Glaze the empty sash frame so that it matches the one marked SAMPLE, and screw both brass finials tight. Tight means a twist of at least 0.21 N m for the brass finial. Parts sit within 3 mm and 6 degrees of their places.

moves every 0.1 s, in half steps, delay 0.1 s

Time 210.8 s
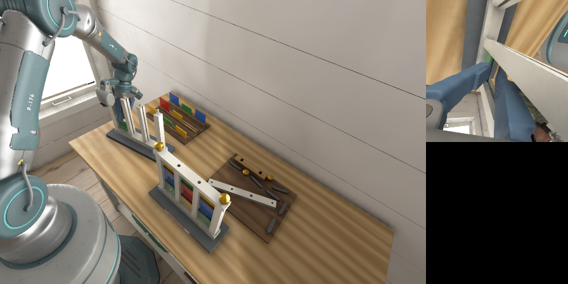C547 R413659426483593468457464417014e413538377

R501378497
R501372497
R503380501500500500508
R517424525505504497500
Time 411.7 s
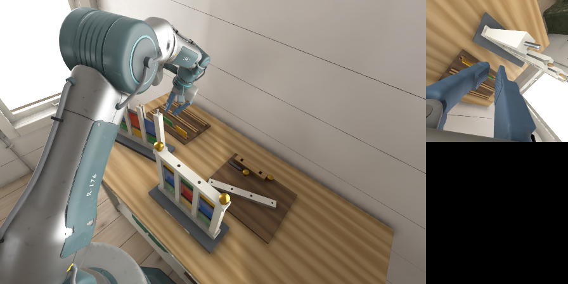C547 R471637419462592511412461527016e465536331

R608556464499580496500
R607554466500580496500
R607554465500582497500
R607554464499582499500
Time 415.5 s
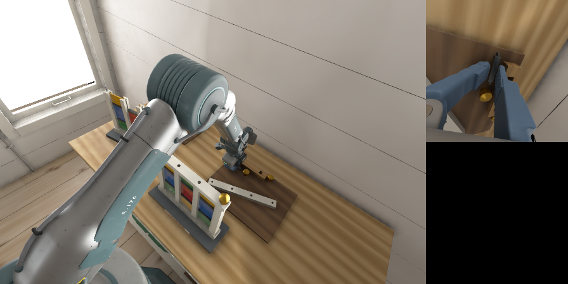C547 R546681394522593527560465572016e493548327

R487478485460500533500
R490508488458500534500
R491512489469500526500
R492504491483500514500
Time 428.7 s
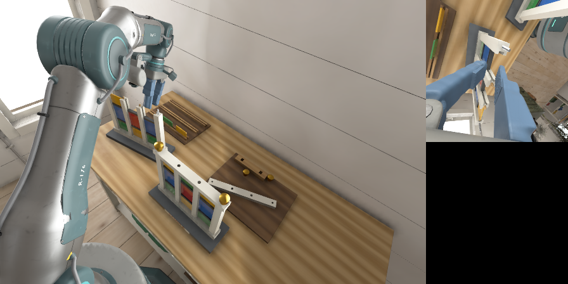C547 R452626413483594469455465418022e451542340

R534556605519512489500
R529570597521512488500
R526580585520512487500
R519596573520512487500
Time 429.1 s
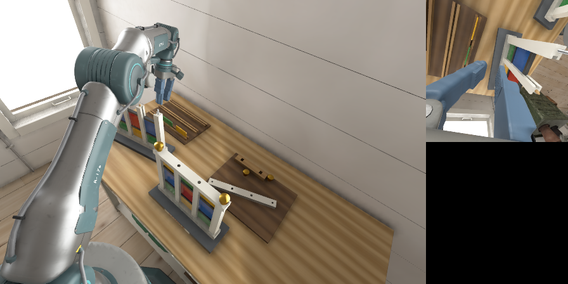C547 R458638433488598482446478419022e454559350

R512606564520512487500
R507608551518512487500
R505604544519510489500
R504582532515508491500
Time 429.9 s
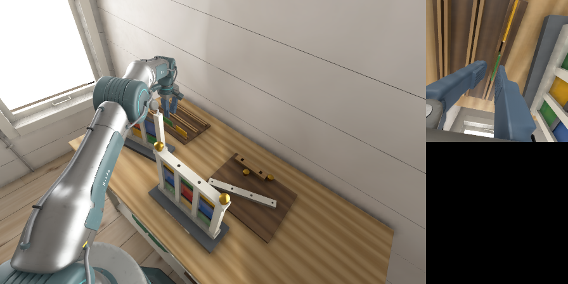C547 R462669450499600499435499424022e452579359

hold
hold
R493510501
R487524503
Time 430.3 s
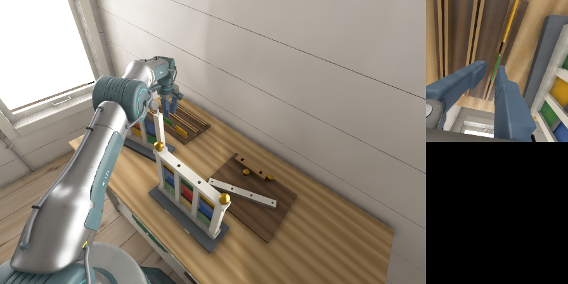C547 R461669450500600500435500424022e452579359

R490540503
R497542500
R503542497
R503532497
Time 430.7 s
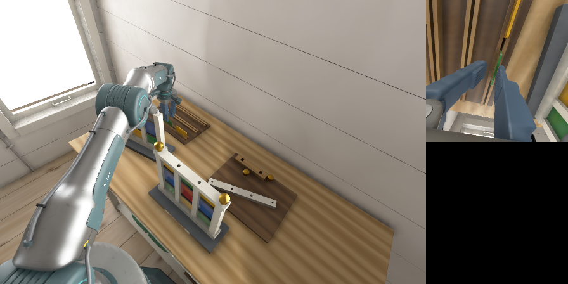C547 R460678451500600499435500424022e451585360

R502518496
R500504497
hold
R499496496500500500484
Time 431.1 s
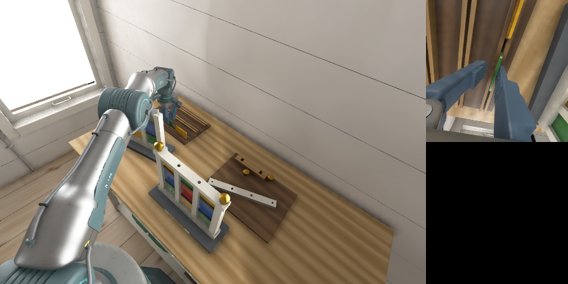C547 R460681451500600500435500424022e451588361

hold
hold
hold
R502498496
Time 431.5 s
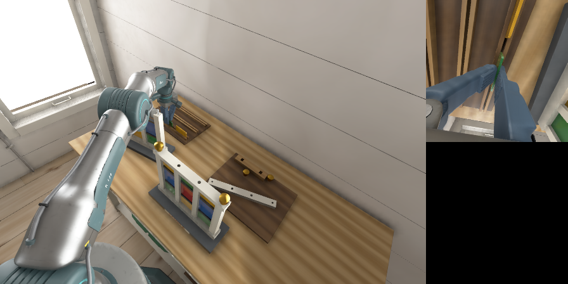C547 R460681451500600499435499424003e451588361

hold
R502496496503500500497
hold
R500496497500500500500
hold
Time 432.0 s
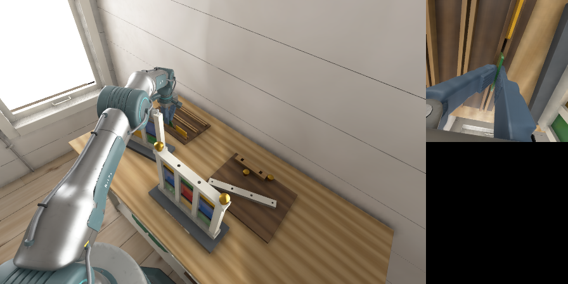C547 R460681451500600500435500424003e451587360

hold
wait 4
R499494496
hold
hold
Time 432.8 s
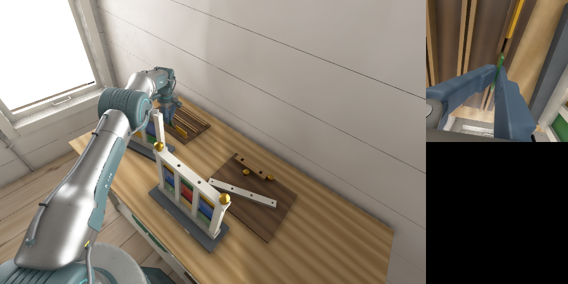C547 R460681451500600500435500424003e451588361

hold
R502478496
R500452494
R499418493500496500500
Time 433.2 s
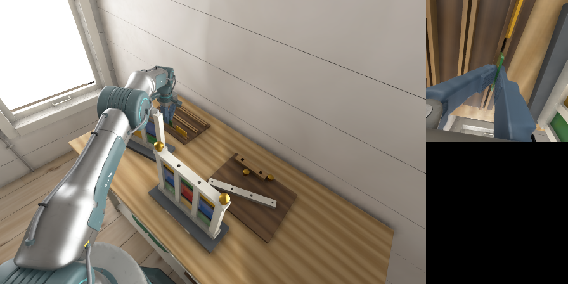C547 R460679451500600500435500424003e451587360

R494396487500492500500
R486382480500492500500
R479380471498492501500
R469384461498490501500
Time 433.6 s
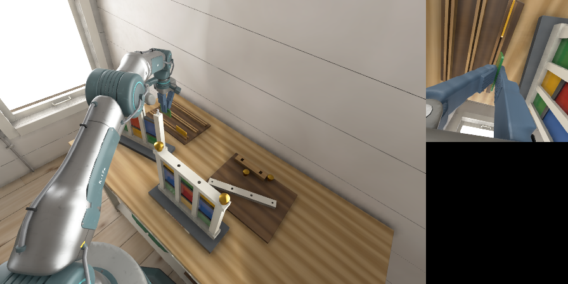C547 R458658449500600500439500421003e450574357

R463392451498488501500
R454400440498488501500
R447408434497488502500
R442414428496490501500
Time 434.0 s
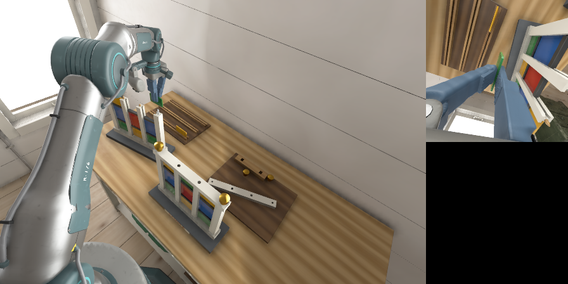C547 R450638439499600500446499416003e447553348

R441418426496490500500
R441422426498490501500
R443428431498492501500
R457444444498494501500
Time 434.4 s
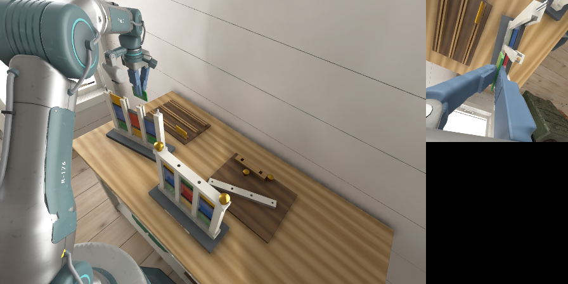C547 R438622425499600499452498412003e441536335

R470460462498496501500
R487480480
R495492491498498501500
hold
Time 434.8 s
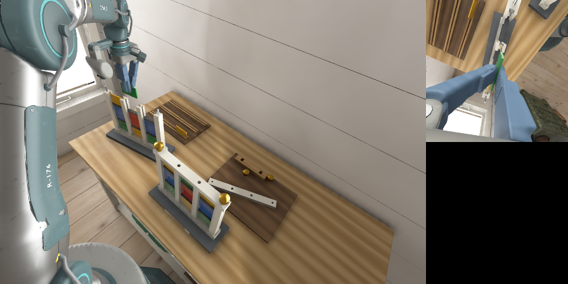C547 R433615419499600498454498411003e438529327

hold
hold
R498510496
R498524496
R498534496
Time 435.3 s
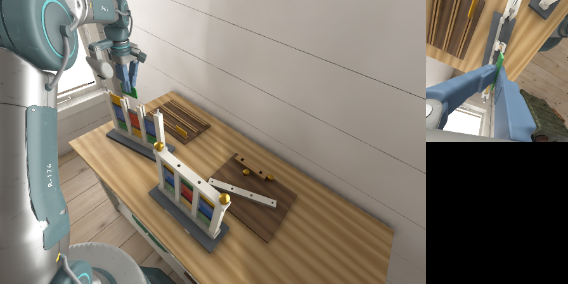C547 R433616419498600498454497411003e438529327

R501532497
R501530497
R501530497
R498538496
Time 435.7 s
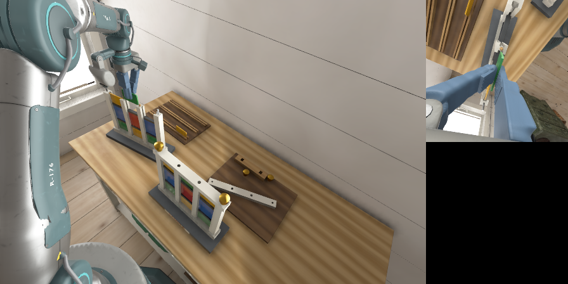C547 R432623419498600497454497411003e438530329

R500548496
R501544497
R501532497
R501516497
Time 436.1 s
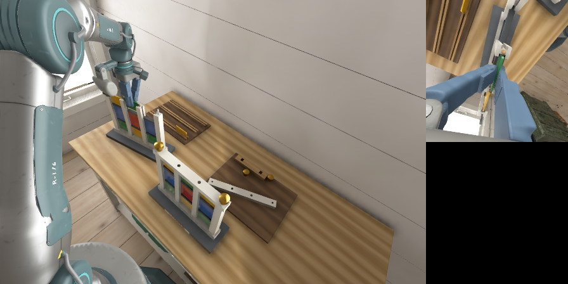C547 R432632419498600497454497411003e438533331

hold
hold
hold
R501496497500500500508
hold
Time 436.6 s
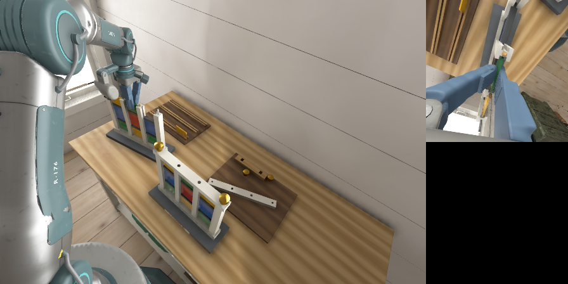C547 R432635419498600497454497411003e438533332

hold
hold
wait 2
R500478496
R500456496500502500500
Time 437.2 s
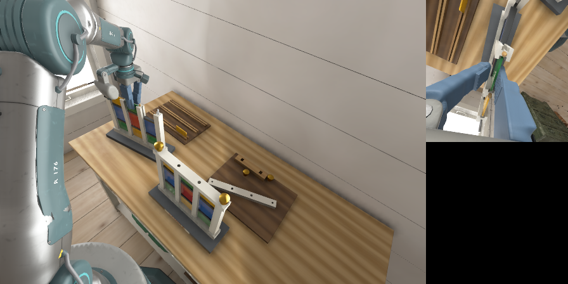C547 R433635419498600497454497411014e438533332

R508426498
R524414503500504500508
R561436518502508499500
R597478530502510499500
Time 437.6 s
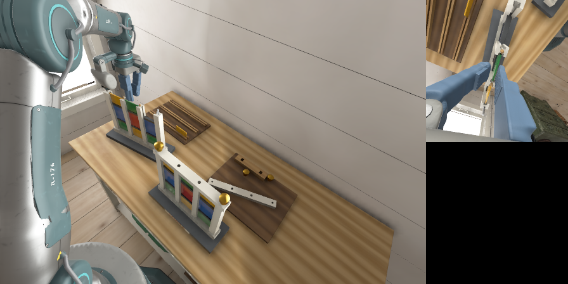C547 R434622419498600498453497412014e439530329

R617512538500510500500
R620526539500510500500
R613536537501510497500
R606550533502510496500
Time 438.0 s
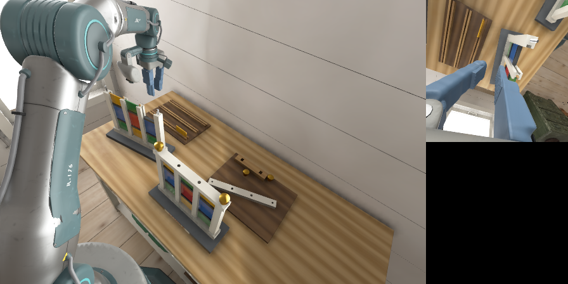C547 R455622427498600498447497415022e448536335

R592572528503510498500
R576590523502510499500
R553606516502508499500
R531616509503508498500
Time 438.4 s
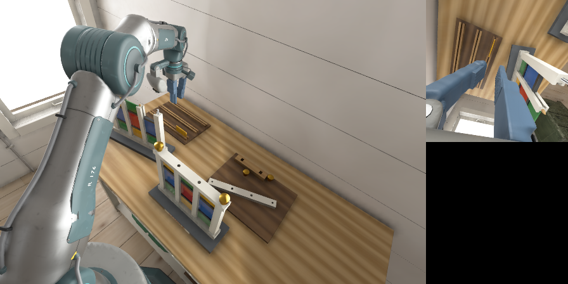C547 R474636433499600498441498419022e458548343

R514620502503508498500
R504614499503508498500
R500590497502506499500
R500560497502504499500
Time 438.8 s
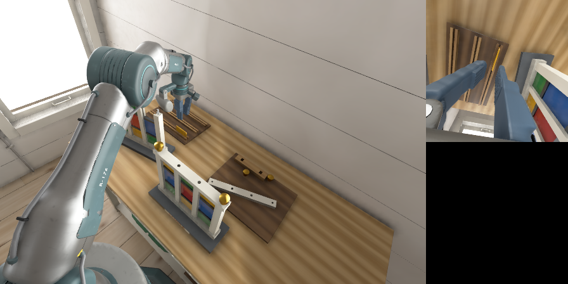C547 R479660435500600499437499423022e461558349

R500526497
R499508496
hold
hold
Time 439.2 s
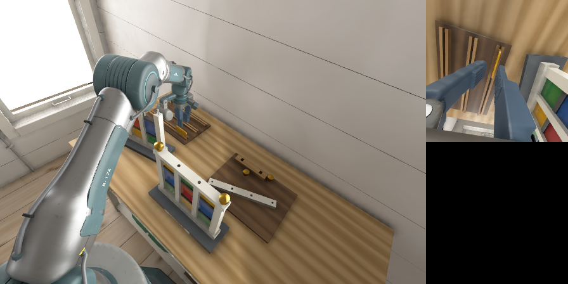C547 R479668435500600499435500424022e461562351

hold
hold
R499512498
R499528498
R500542497
